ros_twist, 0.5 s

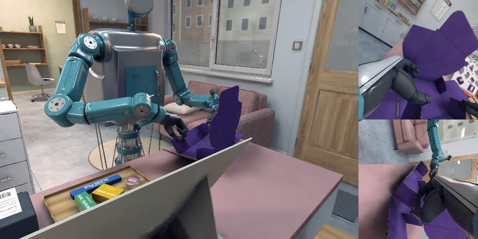R 491 -98 872, 59 19 -78, -19 98 10, 0, tips 18 38 105, 19 52 107, 6 43 70. L 512 106 888, 12 -96 -25, -97 -16 18, 70, tips 15 -4 124, 21 -90 125, 4 -89 125. Base. Camera 1012 -741 1223, -62 72 -31, 76 65 2

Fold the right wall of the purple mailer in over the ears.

right_twist: {linear: {x: 0.019, y: 0.003, z: -0.013}, angular: {x: -0.03, y: 0.31, z: 0.00}}
right_gripper: {position: 0.000}
right_thumb: {thumb_x: 0.000, thumb_y: 0.003, thumb_z: -0.001}
right_index: {index_x: 0.000, index_y: -0.003, index_z: -0.001}
right_middle: {middle_x: 0.000, middle_y: 0.000, middle_z: -0.008}
left_twist: {linear: {x: 0.000, y: 0.000, z: 0.000}, angular: {x: 0.00, y: 0.00, z: 0.00}}
left_gripper: {position: 0.070}
left_thumb: {thumb_x: 0.000, thumb_y: 0.000, thumb_z: 0.000}
left_index: {index_x: 0.000, index_y: 0.000, index_z: 0.000}
left_middle: {middle_x: 0.000, middle_y: 0.000, middle_z: 0.000}
cmd_vel: {linear: {x: 0.000, y: 0.000}, angular: {z: 0.000}}
